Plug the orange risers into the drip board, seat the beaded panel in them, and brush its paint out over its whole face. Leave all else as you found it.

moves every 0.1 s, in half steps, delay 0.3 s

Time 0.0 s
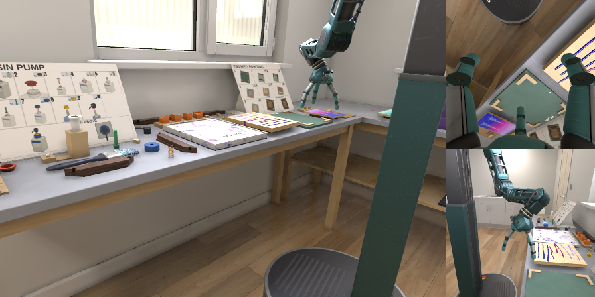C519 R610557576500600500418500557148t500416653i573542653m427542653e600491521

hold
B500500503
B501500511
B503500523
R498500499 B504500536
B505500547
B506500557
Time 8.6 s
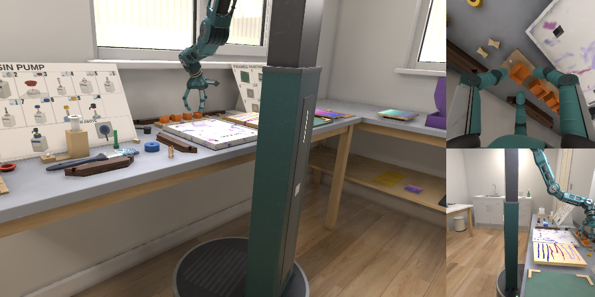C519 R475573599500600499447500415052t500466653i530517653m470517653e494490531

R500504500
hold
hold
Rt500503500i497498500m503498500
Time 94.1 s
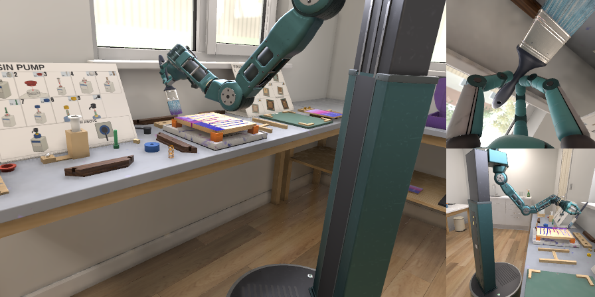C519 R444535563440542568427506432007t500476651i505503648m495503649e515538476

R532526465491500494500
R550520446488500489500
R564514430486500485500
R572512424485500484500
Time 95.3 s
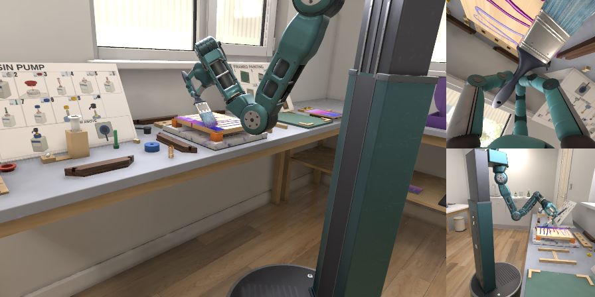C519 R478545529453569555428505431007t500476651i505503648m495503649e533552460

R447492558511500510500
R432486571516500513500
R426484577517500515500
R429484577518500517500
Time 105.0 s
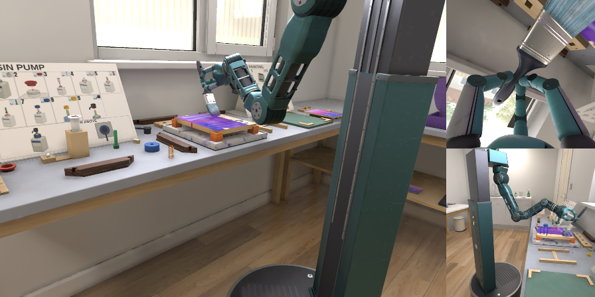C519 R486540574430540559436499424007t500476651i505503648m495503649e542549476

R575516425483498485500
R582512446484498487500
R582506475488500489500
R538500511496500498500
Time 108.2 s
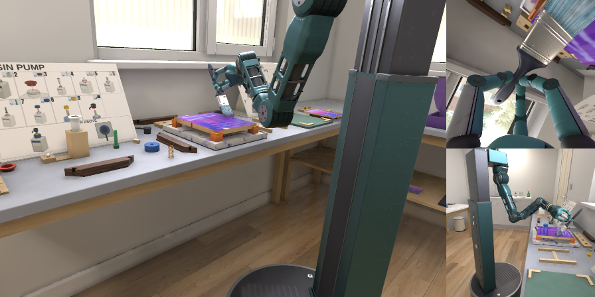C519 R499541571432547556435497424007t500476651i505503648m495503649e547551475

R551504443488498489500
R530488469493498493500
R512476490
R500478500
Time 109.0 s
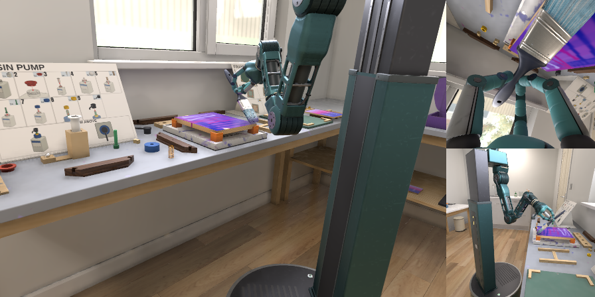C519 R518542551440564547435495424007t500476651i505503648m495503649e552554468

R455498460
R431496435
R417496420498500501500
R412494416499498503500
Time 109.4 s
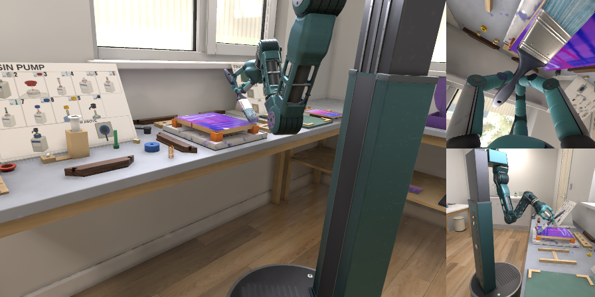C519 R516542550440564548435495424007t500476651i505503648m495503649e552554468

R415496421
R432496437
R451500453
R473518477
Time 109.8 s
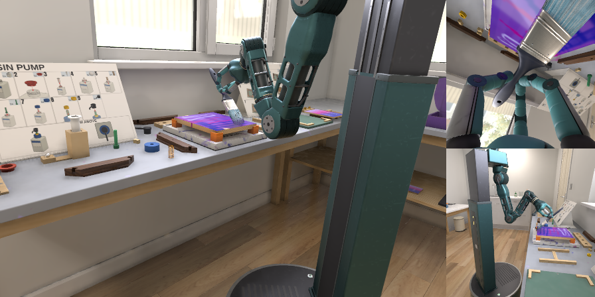C519 R500541535439564547435495424007t500476651i505503648m495503649e547555461

R487534494
R480528518502498503500
R465510537508498509500
R446494559513500513500
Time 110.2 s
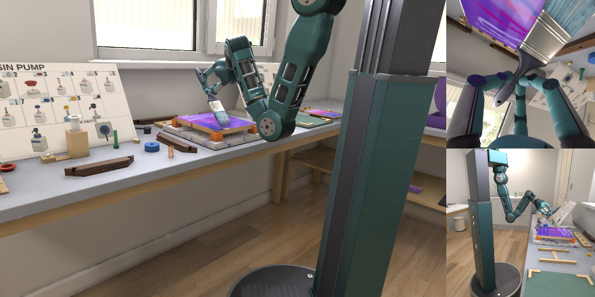C519 R490542525439563547436495424007t500476651i505503648m495503649e544556456

R433486573514500515500
R429484577517500515500
R429484577517500515500
R429486577518500517500
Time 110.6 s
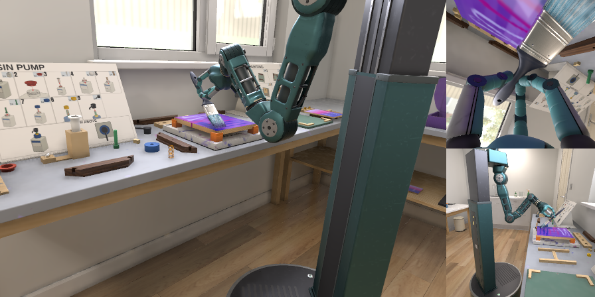C519 R483545532435558550436495423007t500476651i505503648m495503649e544555457

R430486576518500517500
R430488576518502517500
R433488573517502515500
R446492557513500513500
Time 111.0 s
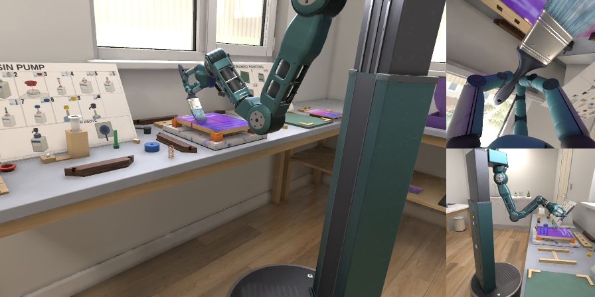C519 R467541548430545555437497422007t500476651i505503648m495503649e537552465

R464494540508500509500
R477496527505500504500
R481494519
R485478514501500502500
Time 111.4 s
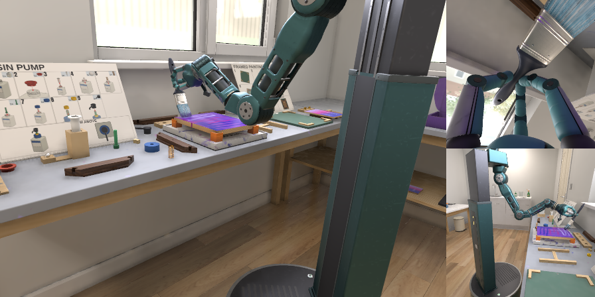C519 R454539562426531560437499422007t500476651i505503648m495503650e529547472

R493462507
R511474488499500498500
R528498470498500497500
R528522470498500497500
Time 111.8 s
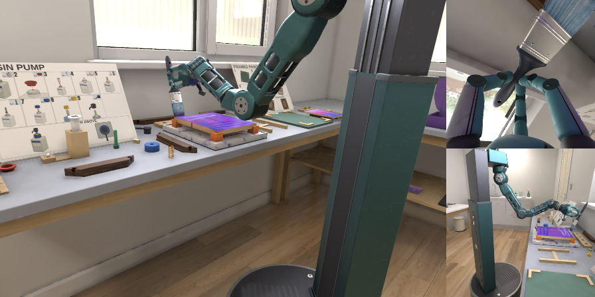C519 R450537567425528560437500422007t500477651i505503648m495503649e526544476

R522530476496500498500
R532528465491500494500
R550520446488500489500
R567514430486500485500
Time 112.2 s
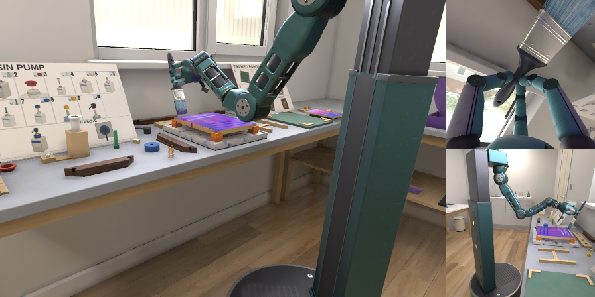C519 R453535563426530560437500422007t500477651i505503648m495503649e528546473

R571512423485500484500
R575514420482500483500
R573516421482500483500
R573518421482500483500
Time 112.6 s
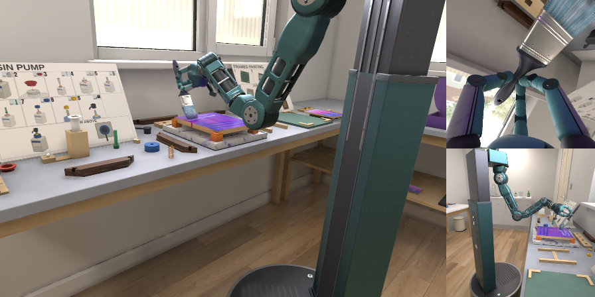C519 R463540553428539558437498423007t500476651i505503648m495503650e534551467

R573518421483500485500
R567512430484500487500
R554504443488500489500
R530488469493498493500
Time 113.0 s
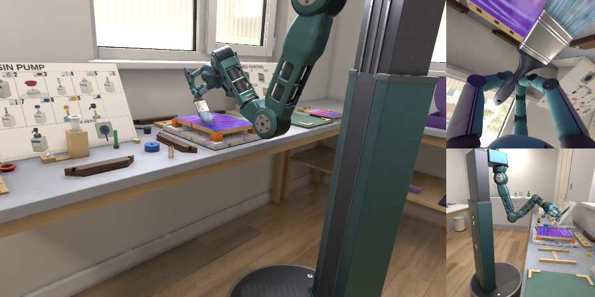C519 R478543536434554552436496423007t500476651i505503648m495503650e542555459

R510476489
R500480500499500498500
hold
hold
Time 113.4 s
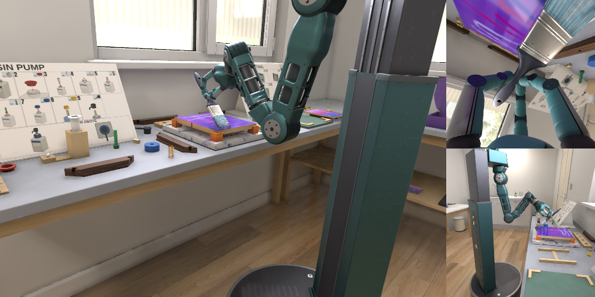C519 R489544524438563547436494423007t500477651i505503648m495503649e547556455

hold
hold
R493486490501494497500
R484476475498488494500
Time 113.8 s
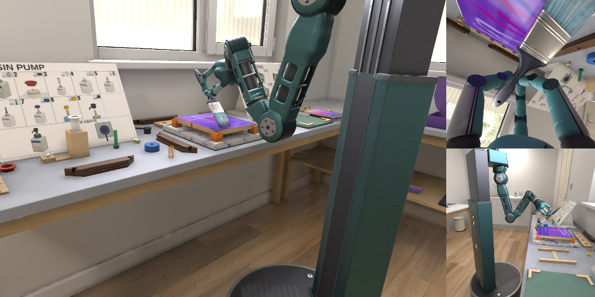C519 R489542524438564546436494423007t500477651i505503648m495503649e544556456

R454482456497476485500
R427500440497464478500
R414512430497456473500
R413518425497454473500
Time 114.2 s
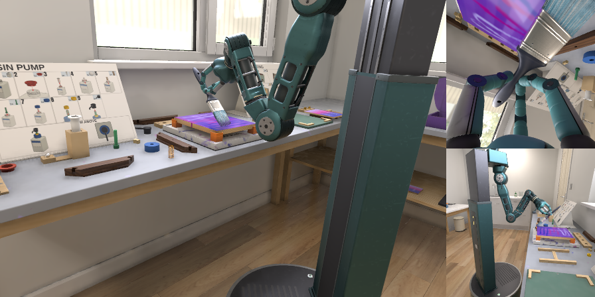C519 R488539522438565544439495421007t500477651i505503648m495503649e542555458

R416522423496454476500
R419526424497456478500
R420528421500456478500
R420528421502456477500
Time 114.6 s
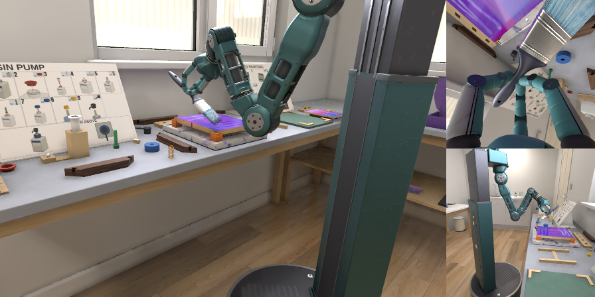C519 R472541508441576525464502407007t500477651i505503648m495503649e532552458

R420528421502456477500
R419526419501456476500
R422526417501456476500
R424524416502456475500
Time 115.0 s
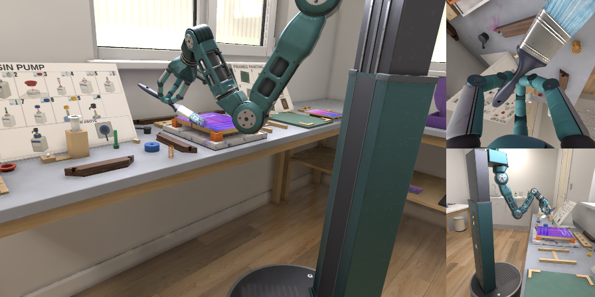C519 R455547491449586508495506400007t500477651i505503648m495503649e524549455

R425524415504458476500
R424524413504458476500
R424528413504458476500
R424530413504458476500
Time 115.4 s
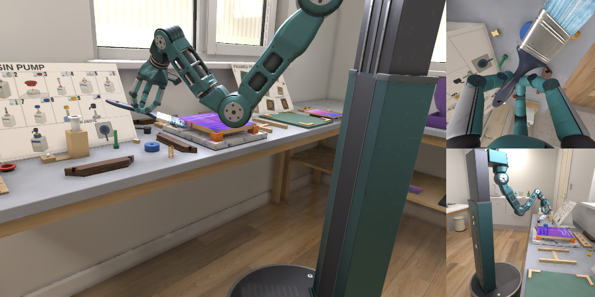C519 R439553474466594495527505404007t500477651i505503648m495503649e513544451

R431534416505458478500
R437538422502460482500
R453550442501470487500
R469558468501482494500
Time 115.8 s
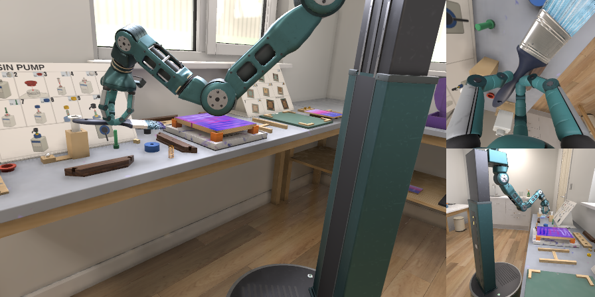C519 R424559455486598490555500417007t500477651i505503648m495503649e500534445

R483558489
R493548500500498500500
R498528504
hold
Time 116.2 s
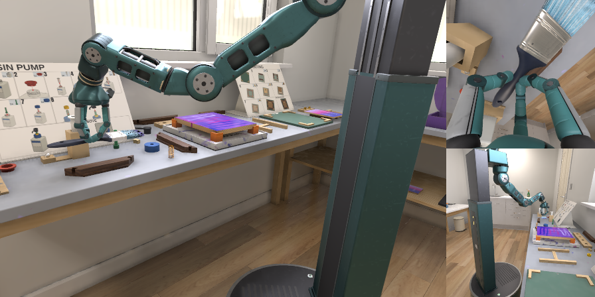C519 R415569443499600490572494431007t500477651i505503648m495503649e492526440

hold
R501500502
hold
hold
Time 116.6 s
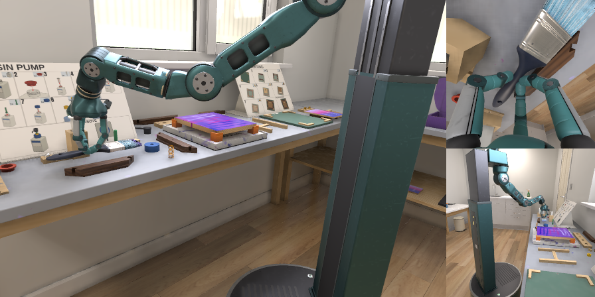C519 R413576443499600490573494432007t500477651i505503648m495503649e492526440

R502518499498500501500
R502538499497500499500
R503544501
R500534500
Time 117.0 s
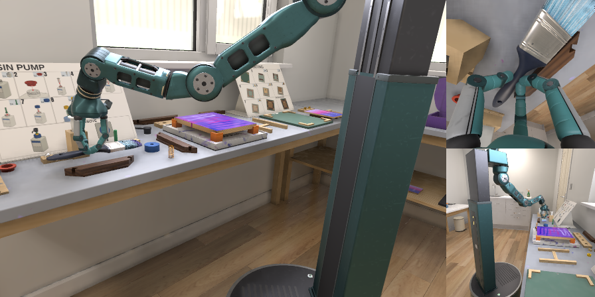C519 R413576443499600490573494432007t500477651i505503648m495503649e492526440

R502520499
hold
hold
R500502500
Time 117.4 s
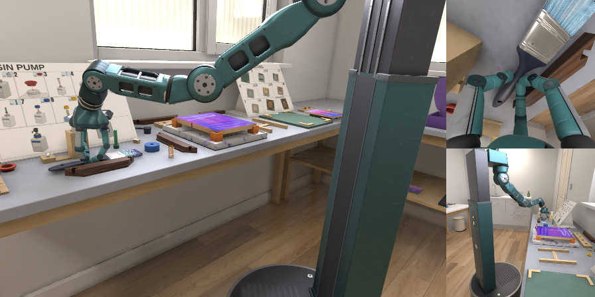C519 R414584443500599489573493432007t500477651i505503648m495503649e493527440

Rt500511495i490494494m514492491
Rt500484499i509505504m492505503
hold
Rt500485498
Rt500492500
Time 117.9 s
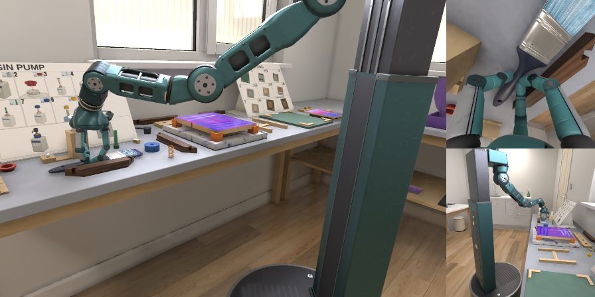C519 R414584443499599489573493432007t500476651i505503649m494503650e493527440

R500502500t500501501i503502501
Rt500508502i504503502
Rt500514502i506503502
Rt500514502i505503502
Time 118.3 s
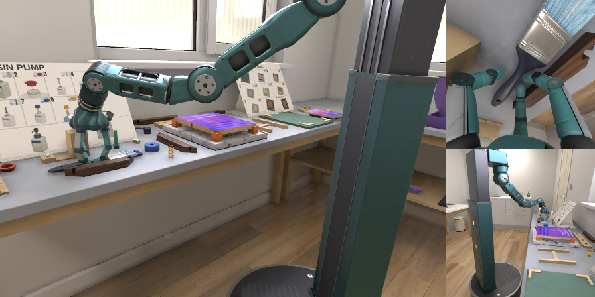C519 R414585443499599489573493432029t500460649i512507652m487507652e493527440

Rt500516500
Rt500511499
Rt500503498i501500502
Rt500495496i498499501
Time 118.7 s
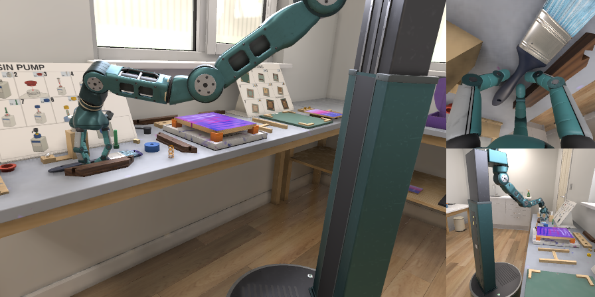C519 R414584443499599489573494432024t500472652i515509653m487508652e493527440

R502502499
R501488497t500487499i497498498
R499472498t500492501
R499460498t500496502i499499498
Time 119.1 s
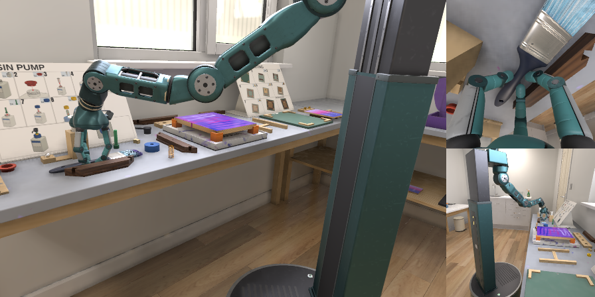C519 R414584443499599489573493432022t500476651i515509653m486508653e493527440

R501460502t500501502i501501500
R501474502
Rt500501501
Rt500500501
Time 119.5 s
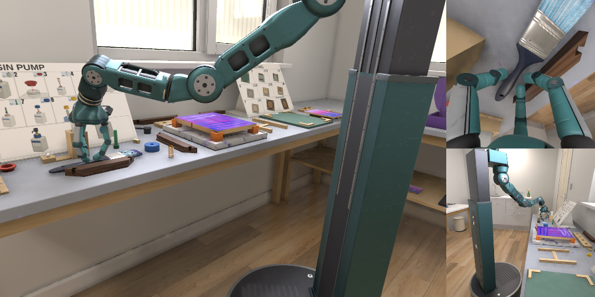C519 R414580443499599489573493432026t500466650i512507652m486508653e493527440

hold
R502496499t500505501i511506501m490506500
R506476494t500499500i516509501m485509500
R510452489t500493500i519511500m481511500
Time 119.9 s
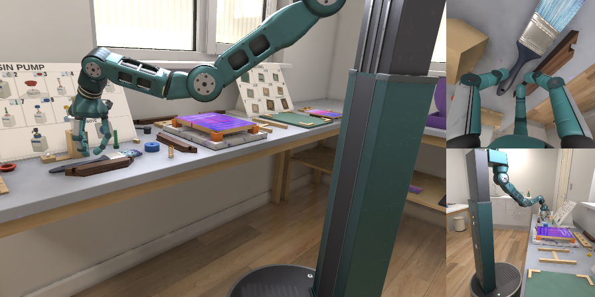C519 R414576443499599489573493432026t500467652i513508652m486508653e493526440

R513426487t500487500i517510500m483510500
R513414487
R507424493
R502444499
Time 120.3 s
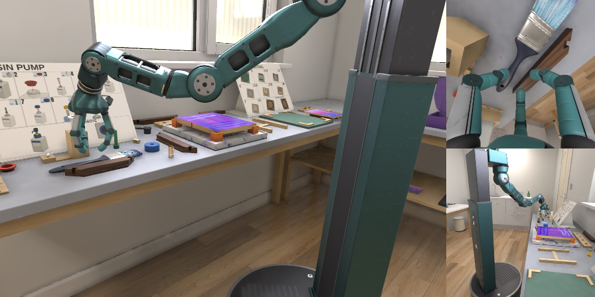C519 R415572442499599489573493432046t500466653i526515653m474515653e493526440

R500470500
hold
R500498500
hold
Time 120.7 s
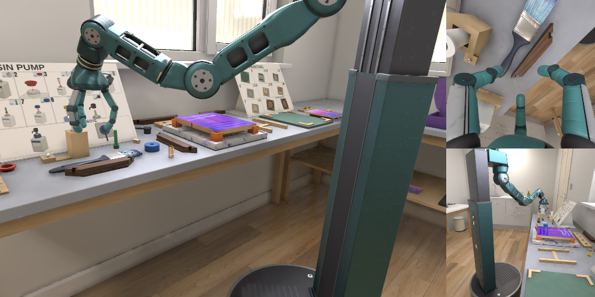C519 R417556440499599489573493432070t500457653i537522653m463522653e491524439

hold
hold
hold
hold
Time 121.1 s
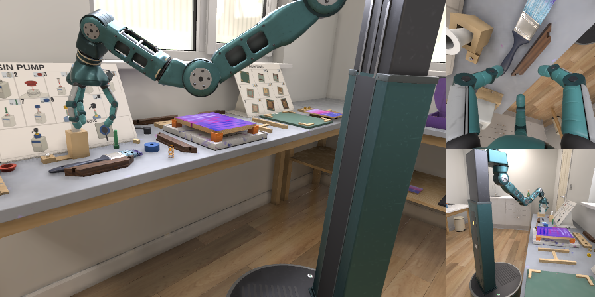C519 R417555440499599489573493432070t500457653i538522653m462522653e490523439

hold
hold
hold
hold
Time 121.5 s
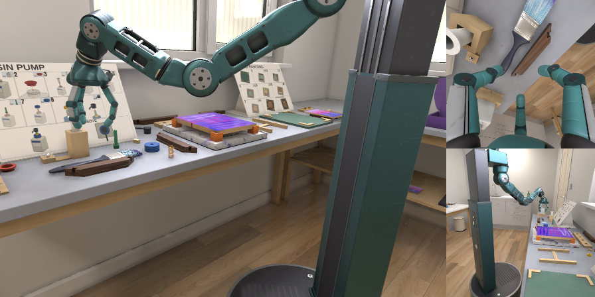C519 R417555440499599489573493432070t500457653i538522653m462522653e490523439

hold
hold
hold
hold
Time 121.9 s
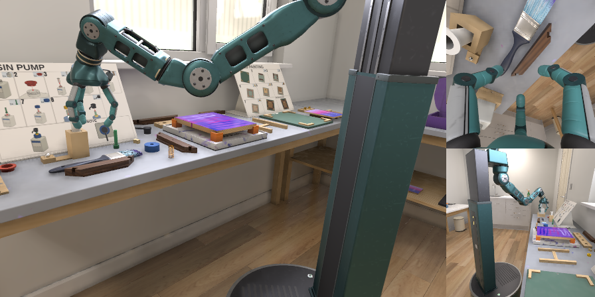C519 R417555440499599489573493432070t500457653i538522653m462522653e490523439

done
